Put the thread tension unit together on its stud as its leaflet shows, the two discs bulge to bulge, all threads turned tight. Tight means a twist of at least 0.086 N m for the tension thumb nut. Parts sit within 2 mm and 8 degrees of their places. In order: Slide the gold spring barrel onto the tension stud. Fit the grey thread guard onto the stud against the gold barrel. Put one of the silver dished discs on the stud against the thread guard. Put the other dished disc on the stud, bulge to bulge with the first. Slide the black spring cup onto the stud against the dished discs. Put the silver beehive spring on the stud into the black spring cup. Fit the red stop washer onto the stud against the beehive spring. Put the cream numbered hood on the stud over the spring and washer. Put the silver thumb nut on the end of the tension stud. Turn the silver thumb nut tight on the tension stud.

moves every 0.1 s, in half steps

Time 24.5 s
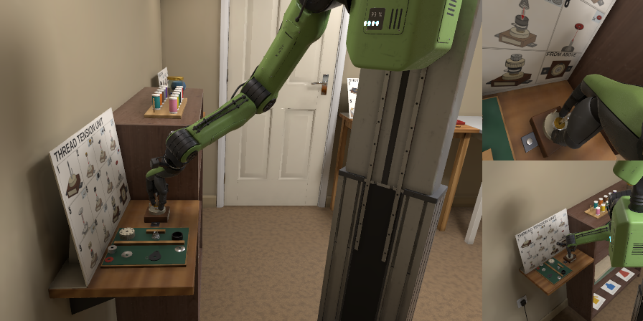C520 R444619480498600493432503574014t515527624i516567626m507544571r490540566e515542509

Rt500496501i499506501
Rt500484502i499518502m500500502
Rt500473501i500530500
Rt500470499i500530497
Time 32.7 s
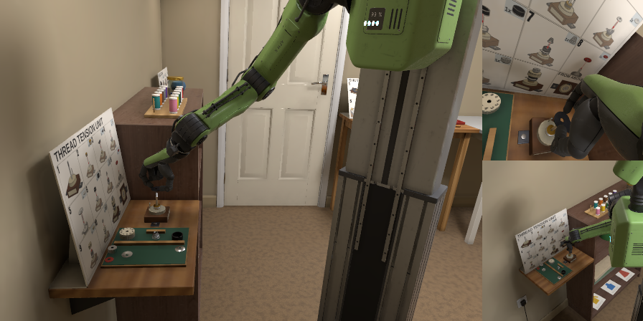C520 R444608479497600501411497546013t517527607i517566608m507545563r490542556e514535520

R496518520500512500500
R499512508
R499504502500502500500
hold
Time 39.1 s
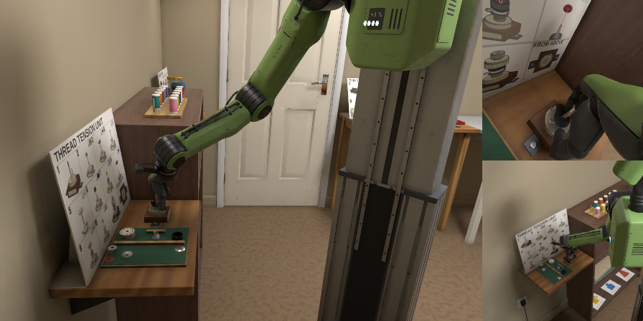C520 R444622480502600497455503589021t517522607i516572608m507543574r490540566e511546499

R499500502498468499500
R501500503498466499500
R500498500500468500500
R500498500499476502500
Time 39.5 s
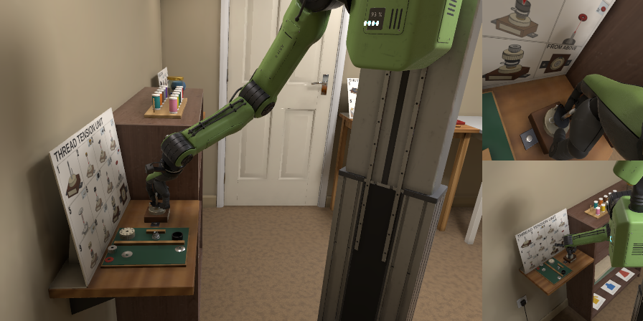C520 R445622480503600497435504576021t517522607i516572608m507543574r490540566e514544505

R501500498499486502500
R500502500500492500500
R500500500500494500500
R500500500500500500500
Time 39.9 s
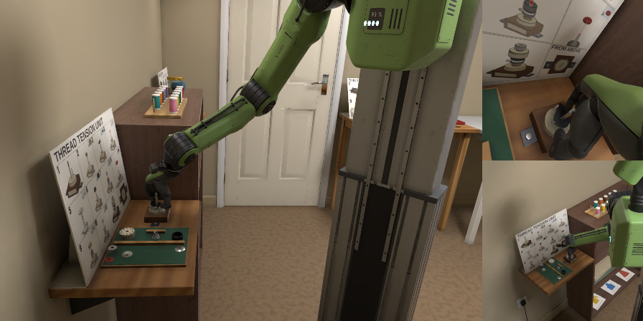C520 R445622480503600497431504572021t517522607i516573608m507543574r490540566e515543507

R500500500500510500500
R500500500500520500500
R500500500500528500500
R498500499502532501500
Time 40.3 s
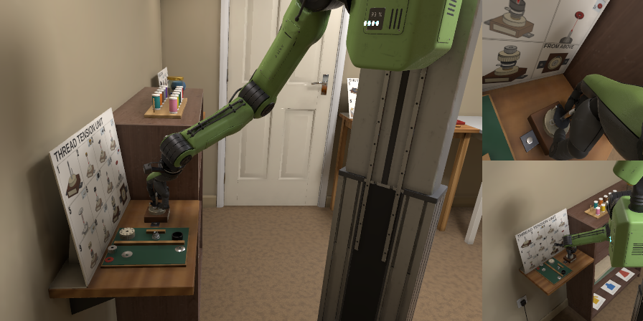C520 R444622480502600497443504582021t517522607i516573608m507543574r490540566e513544504

R498498499502532501500
R499498502502532501500
R499498502504532502500
R500498500504534502500
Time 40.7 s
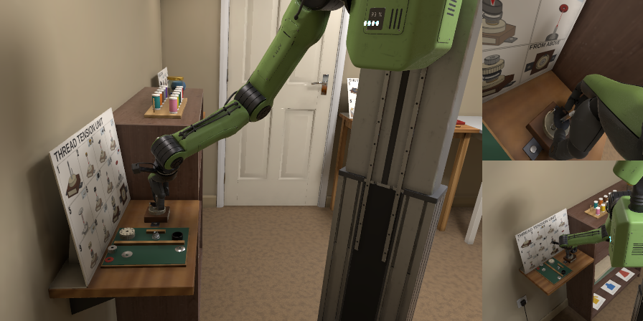C520 R444622481501600498461502592021t517522607i516573608m507543574r490540566e511546498

R501498498504532502500
R503498499504526502500
R502498501504522502500
R500498500502516501500
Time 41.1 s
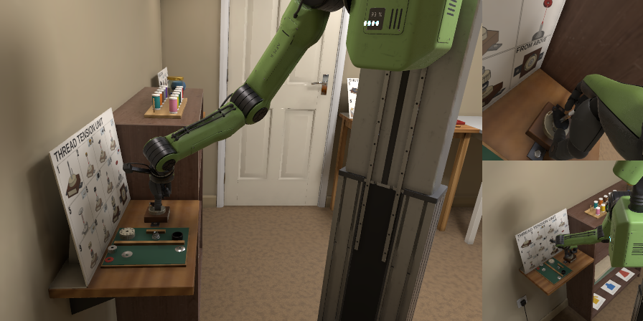C520 R444621481499600500483500598021t517522607i516573608m507543574r490540566e508546493

R500500500
R501500498500504500500
hold
hold
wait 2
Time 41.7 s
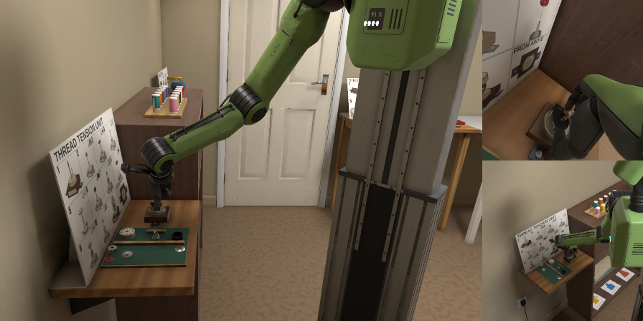C520 R444621480499600500486499599021t517522607i516573608m507543574r490540566e507546491

R499502502t500504500i501495500
Rt500505500
Ri501495500
Ri500495500
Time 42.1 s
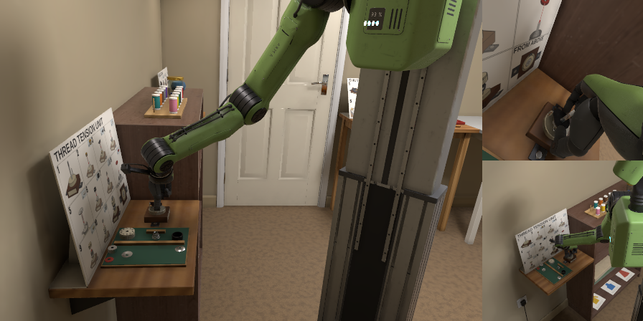C520 R444622481499600500485499599014t517526607i518567608m507543574r490540566e507546491

Ri500495500
Rt500496500i501495500
Rt500500499i500498499m500500499
Rt500503498i500497498m500500497r500500498
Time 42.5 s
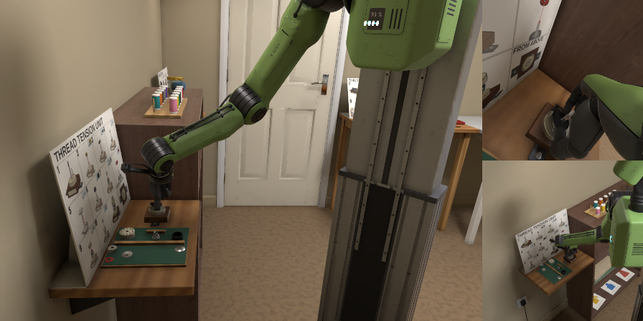C520 R444622481499600500485499599014t517525607i518564608m507543574r490540566e507546491

Ri500498498r500500497
Rt500505499i501495498m500500497
Rt500505498i501493497m500500497r500500497
R500492500500498500500m500500497r500500497
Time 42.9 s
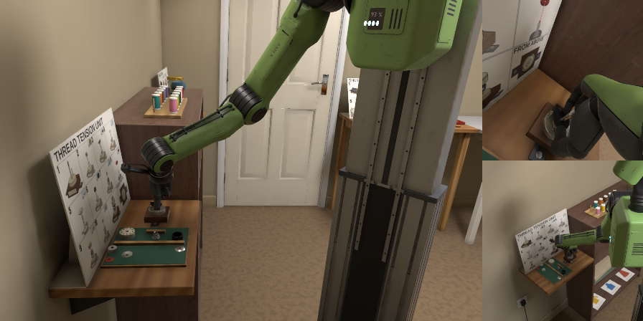C520 R444622480499600500485499599013t517526607i517565608m507543570r490540562e507546491

R500484500502494501500t500506498i501492497m500500497
R499486502500484500500m500500497r500500497
R499494502498476499500
R499498502496470498500t500506497m500500497r500501497
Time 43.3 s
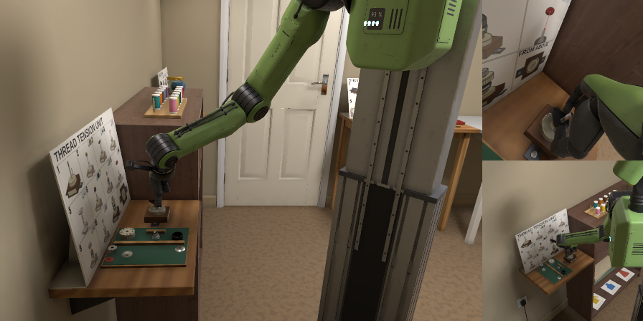C520 R444619481500600500472500596013t517526608i517565608m507544566r490540559e509546495

R500498500496466498500
R500500500496466498500
R500500500498466499500m500501498r500501499
R500500500498470499500
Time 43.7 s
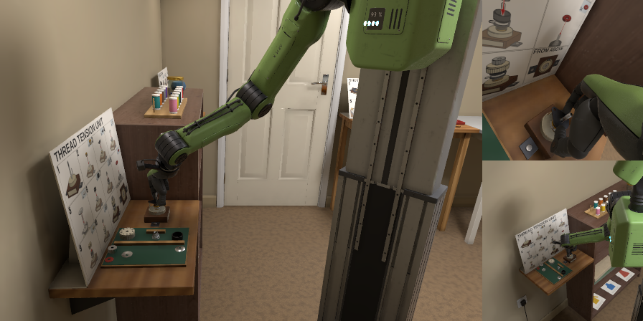C520 R444619481501600498449502586013t517526607i517565608m507544564r490542557e512544502

R498500499498476499500
R499500497500484500500m500501499r500501499
R500500500500492500500
R500500500500496500500
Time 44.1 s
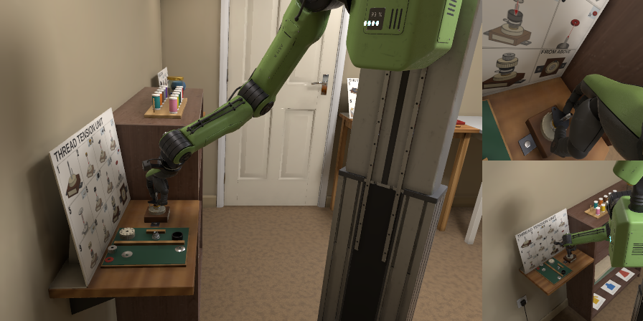C520 R444619481501600498441502581013t517526607i517565608m507545562r490543556e513544505

hold
hold
R500504500500502500500
R500508500
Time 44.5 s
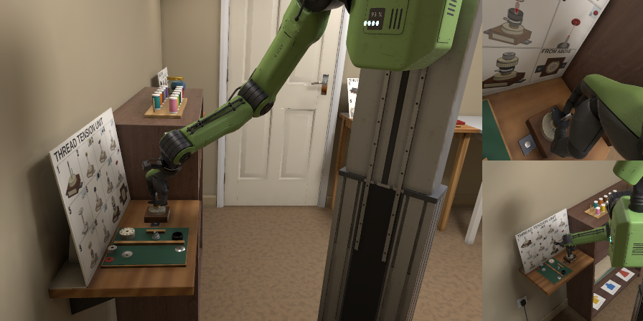C520 R444620481502600498441503581014t517526607i517565608m507545562r490543556e513544505

R501510498498502499500
R501510498
hold
hold
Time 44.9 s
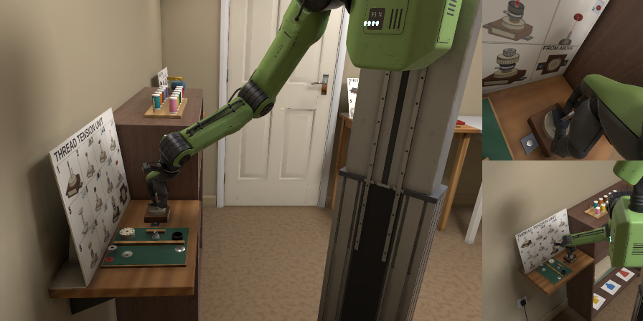C520 R444621481502600497441504581013t517526607i517565608m507545562r490543556e513544504

hold
Rt500503498i501496498
Rt500499500i500499500
Rt500498500i500502500
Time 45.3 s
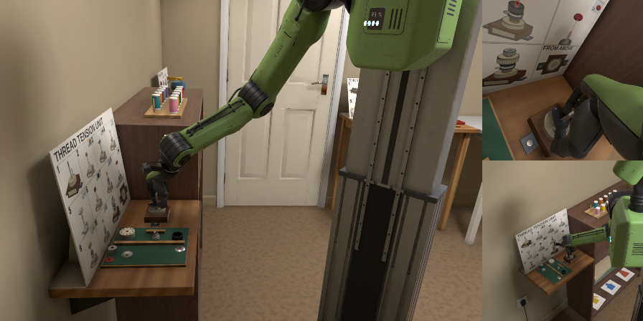C520 R444621481502600497441504581014t517526607i517565608m507545562r490543556e513544504

Rt500497501i500503500
Rt499496500i499505500
Ri499506499m500499505r500498504
Rt500499499i500504499m500498507r500497506
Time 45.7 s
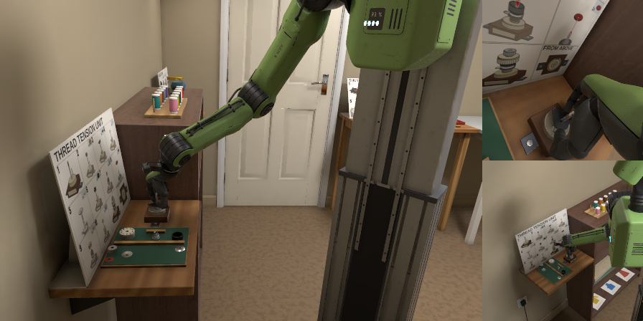C520 R444621481502600497441504581020t516522607i517571608m507544565r490541558e513544504

Rt500500499m500499508r500497507
Rm500500506r500499506
Rm500500505
hold
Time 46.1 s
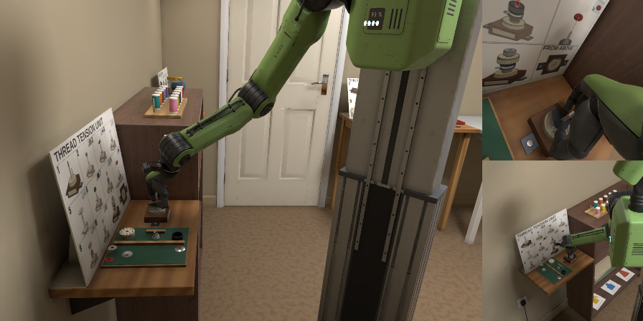C520 R444621481502600497441504581020t517522606i517572608m507544573r490540565e513544504

Rr500501501
hold
R500488500502500501500t500501500i500499500
R502468501504500502500t500505499i500495499m500500499r500500499
R501450498507498505500t500502500i500499500m499500500r500500501
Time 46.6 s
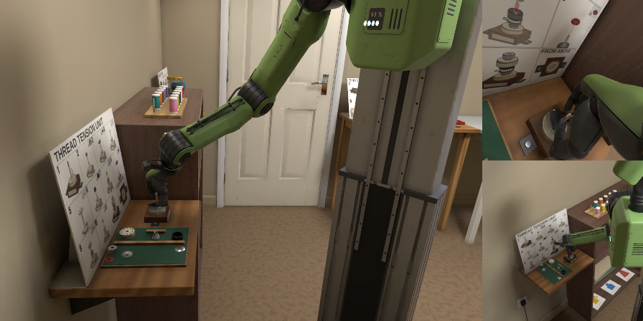C520 R444618481501600499441502581018t517524606i517570607m507544574r490541565e513543505

R501440498507498505500t501505499i501495499m500500498r500500499
R503448493506492502500t500499500i500499500m500500501r500500501
R509462484504482500500t500503499i500496499m500500499r500500498
R512480477502474496500t500498501i499502501m500500501r500500501
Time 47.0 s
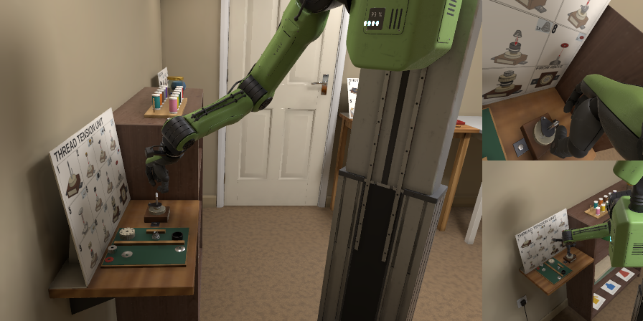C520 R444608480499600502438498578014t517526606i518567607m506543573r490540565e512540510

R514494473498468495500
R515502469498466495500
R515504469498464495500
R516506468498464495500
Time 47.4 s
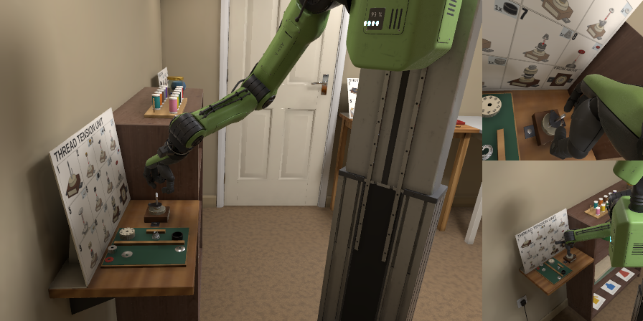C520 R448607474502600502419501559016t517525607i517569608m506543574r490540566e515540513

R519508467498466495500
R519508467498466495500
R517510466498464495500
R517512464497464497500
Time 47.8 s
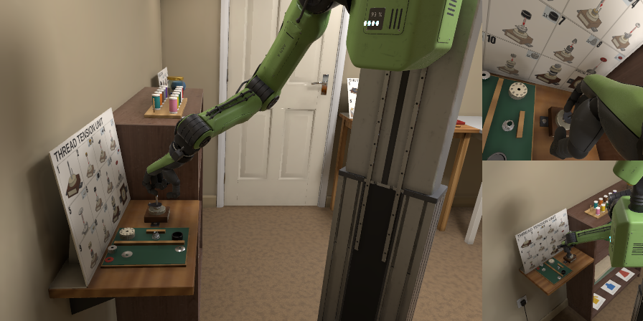C520 R451609467506600502407505536016t517525607i517569608m506543574r490541566e518541513

R519514465497466497500
R519514465499466497500
R520516463498464499500
R521518461496464500500
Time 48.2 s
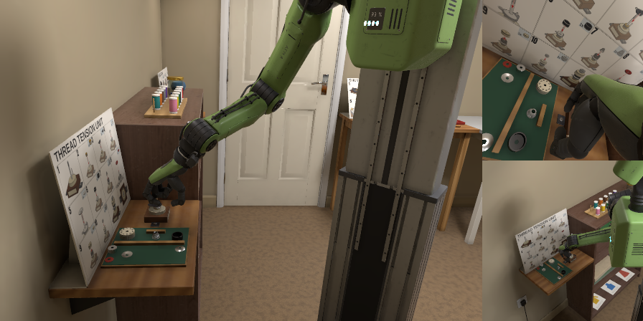C520 R455612459507600502401507510016t517525607i517569608m506543574r490541566e522543512

R523518462497466501500
R524518460497466501500
R524518460497466503500
R524518460496466505500
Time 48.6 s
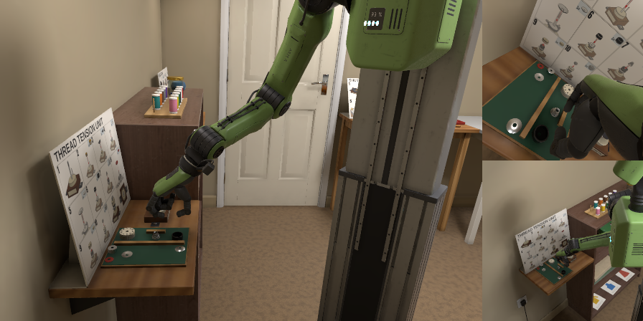C520 R460616451505600502401505485016t517525607i517569608m506543574r490541566e526546510

R524520458498464506500
R524520458497466507500
R524518458497468507500
R521516466497474507500
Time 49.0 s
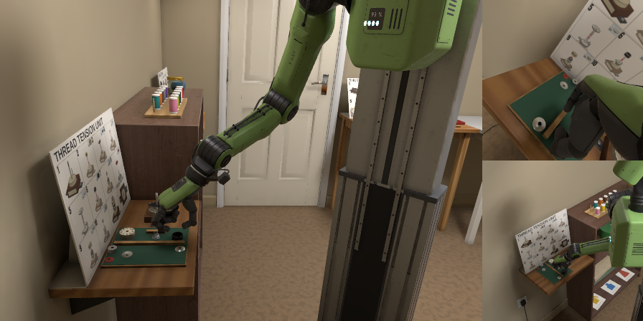C520 R464620442500600501408500461016t517525607i517569608m506543574r490541566e532549506

R515510474498482506500
R510506487498490504500
R505502493
hold
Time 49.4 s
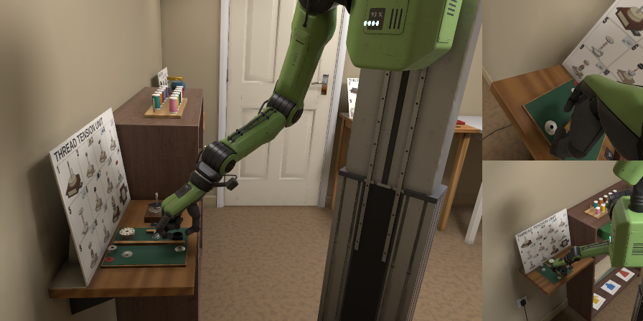C520 R466621438496600500412497452016t517525607i517569608m506543574r490541566e534550505

hold
hold
R500518500
R500534500501500498500
R501534498
